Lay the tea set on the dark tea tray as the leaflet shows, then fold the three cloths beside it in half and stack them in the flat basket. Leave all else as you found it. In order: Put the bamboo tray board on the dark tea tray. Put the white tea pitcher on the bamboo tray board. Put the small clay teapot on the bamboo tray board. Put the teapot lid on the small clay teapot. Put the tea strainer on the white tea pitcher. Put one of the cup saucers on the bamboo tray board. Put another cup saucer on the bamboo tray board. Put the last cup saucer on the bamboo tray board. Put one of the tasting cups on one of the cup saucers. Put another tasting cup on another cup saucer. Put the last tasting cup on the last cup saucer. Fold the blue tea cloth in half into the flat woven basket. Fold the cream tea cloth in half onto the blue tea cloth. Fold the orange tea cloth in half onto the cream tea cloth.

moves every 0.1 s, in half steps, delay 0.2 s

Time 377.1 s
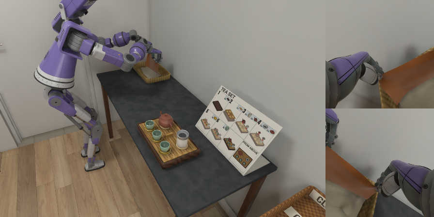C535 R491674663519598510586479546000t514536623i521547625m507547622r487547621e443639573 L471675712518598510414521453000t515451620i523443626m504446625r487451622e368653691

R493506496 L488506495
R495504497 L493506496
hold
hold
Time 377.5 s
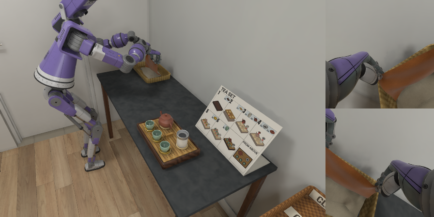C535 R489675662519598510586479546000t514536623i521547625m507547622r487547621e443641572 L468677711518598510414521454000t515451620i523443626m504446625r487451622e365654691

hold
hold
hold
hold
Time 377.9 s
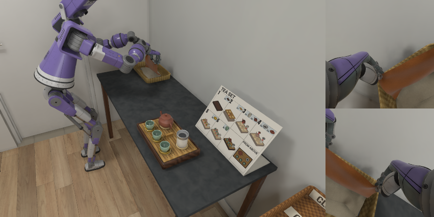C535 R489676662518598510586479546000t514536623i521547625m507547622r487547621e443641572 L468677710518598509414521454000t515451620i523443626m504446625r487451622e365655691

L502496500502500500500
R502498501 L504492501503500497500
R502496501 L507488502502498493500
R505494503 L510486506504498493500
R505494503501500498500 L512484505506500492500
R505494503 L514482505506500490500
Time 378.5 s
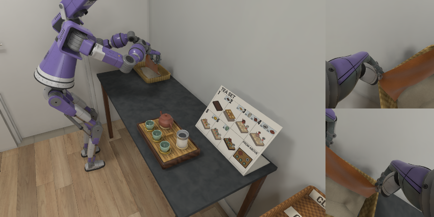C535 R489675662518598510586479546000t514536623i521547625m507547622r487547621e443641572 L468676711521597511414523454000t515451620i523443626m504446625r487451622e365655691

R505496503 L516484504506498490500
R505494503 L516484504506498490500
R505494503502500500500 L516488506506498490500
R505494503 L518490508506498490500
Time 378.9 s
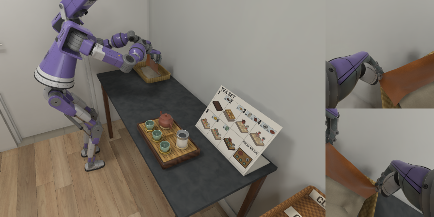C535 R490674663520598510586478546000t514536623i521547625m507547622r487547621e443640573 L472672712527595515417531454000t515451620i523443626m504446625r487451622e366654691

R507496502501498498500 L521494509506496490500
R507494502 L521496509506496490500
R504496501 L518498508506498490500
R502496501 L516496508504498493500
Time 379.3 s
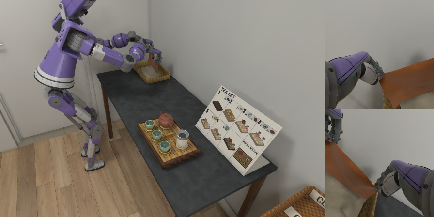C535 R492673664520597511585477547000t514536623i521547625m507547622r487547621e443640573 L476670714533592519420538454000t515451620i523443626m504446625r487451622e368654689

R502496501 L512498505505498495500
R504496501 L507498504503498495500
hold
R500500500 L500500502
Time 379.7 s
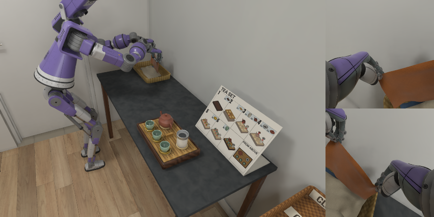C535 R492672664520597512585477547000t514536623i521547625m507547622r487547621e444639573 L480669715538590523423544454000t515451620i523443626m504447625r487451622e370655688

hold
hold
hold
hold
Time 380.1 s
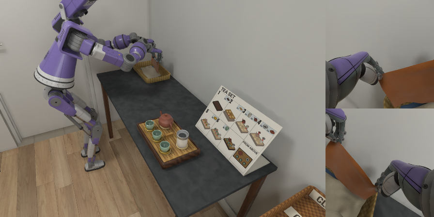C535 R493672664520597512585476547000t514536623i521547625m507547622r487547621e444639574 L480669715539589523423545454000t515451620i523443626m504447625r487451622e370655687

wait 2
L500502500
R500502498501500498500 L500506500
R500504498 L498512499
R498506499 L497516497
R497506497 L495516497
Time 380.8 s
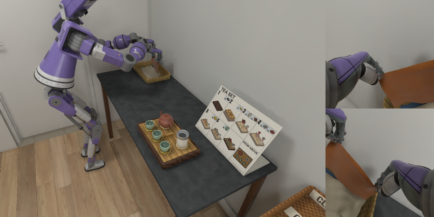C535 R493672664521597512585476547000t514536623i521547625m507547622r487547621e443639573 L480670715539589523423545454000t515451620i523443626m504447625r487451622e370655687

R497504497 L493516498
R497504497 L488512495
R495504497 L486510493500502498500
R495504497 L484508494
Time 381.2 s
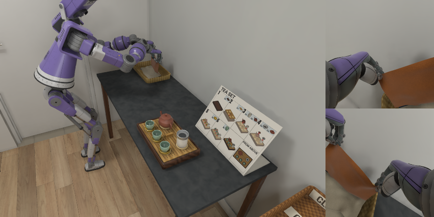C535 R492673664521597512585475547000t514536623i521547625m507547622r487547621e443640572 L479673715539589523423545454000t515451620i523443626m504447625r487451622e367657686

R496502499 L484506494500502500500
R496502499 L484506494
R495504497 L484506494500502500500
R495504497500502500500 L484508494500504500500
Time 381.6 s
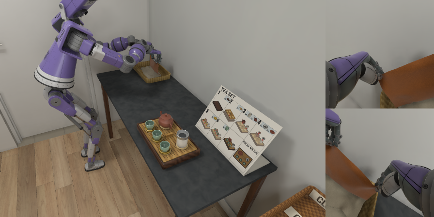C535 R491674663522597512585475547000t514536623i521547625m507547622r487547621e443641572 L476675713539589523423546455000t515451620i523443626m504447625r487451622e364659687

R496504499 L484506494
R494504500 L484506494500502500500
R495504497 L484506494500502500500
R495504497 L484506494e482502509
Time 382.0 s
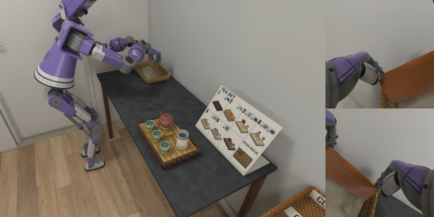C535 R490675663522597512585475546000t514536623i521547625m507547622r487547621e442642571 L472676712540589522422546457000t515451620i523443626m504446625r487451622e359661687

R496504499 L486506493500502500500
R498502499 L490504494
L493502498
hold
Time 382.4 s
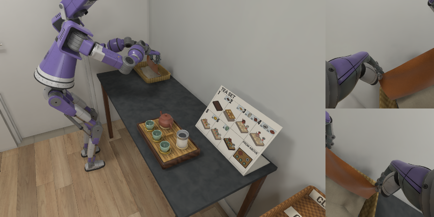C535 R489675662522597512585475546000t514536623i521547625m507547622r487547621e442642571 L469677711540589522422546458000t515451620i523443626m504446625r487451622e356661688

R500500500
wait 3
R502500501 L502500501500500502500
R507500504 L507500502499500502500
R512498507500502500500e504488509 L512498505497500505500
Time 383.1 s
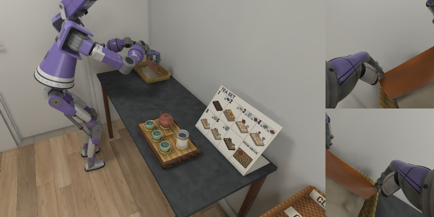C535 R489675662522597512585475546000t514536623i521547625m507547622r487547621e442642571 L468678710540589521422545458000t515451620i523443626m504446625r487451622e356661689

R515498509 L515496509498500507500
R516498508 L516496508496502507500
R516498508 L516500508496502507500
R516500508 L512504507496500507500
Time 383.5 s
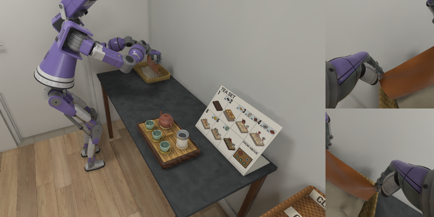C535 R491675663522597512586475545000t514536623i521547625m507547622r487547621e443641573 L470677711537591520420542457000t515451620i523443626m504446625r487451622e359659689

R512506507498500500500 L505512503496500507500
R505512503 L500516500498500507500
R496516499499500502500 L495518497498500507500
R493518496 L493516496497500505500
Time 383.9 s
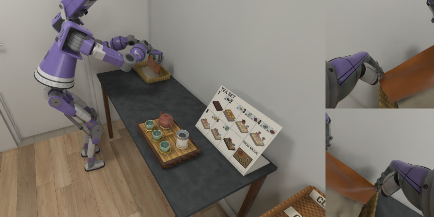C535 R495676665521597511586476545000t514536623i521547625m507547622r487547621e443639575 L472679712532593517417536457000t515451620i523443626m504446625r487451622e363657690

R490518494499500502500 L491514496497500505500
R490518494499500502500 L489514497497500505500
R488514495499500502500 L488514495497500505500
R488514493499500502500 L488514493497500505500
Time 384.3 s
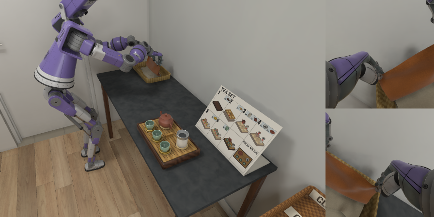C535 R493680664519598510586478546000t514536623i521547625m507547622r487547621e442641575 L471682712527595515416531456000t515451620i523443626m504446625r487451622e362657690

R488516493499500502500 L490512492497500505500
R486516493499500502500 L490512494497500505500
R486516493499500502500 L488514495499500504500
R488514493499500504500 L488514495499500504500
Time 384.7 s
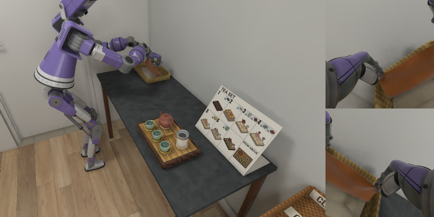C535 R491683663518598509587480546000t514536623i521547625m507547622r487547621e441643574 L468685710524596513415527455000t515451620i523443626m504446625r487451622e361658690

R488516495 L488514495497500505500
R488514495499500502500 L488512495497500505500
R486516493 L488514495497500505500
R486516493499500502500 L488514495497500505500
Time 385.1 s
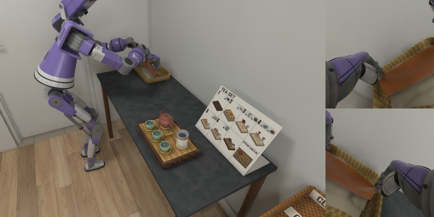C535 R488686662516598508587482546000t514536623i521547625m507547622r487547621e440645572 L466688709521597511414524455000t515450620i523443626m504446625r487451622e360659689

R488516493499500502500 L490512494497500505500
R490514492499500502500 L490512494499500504500
R490512494499500502500 L490512494499500504500
R493510496499500502500 L491510496
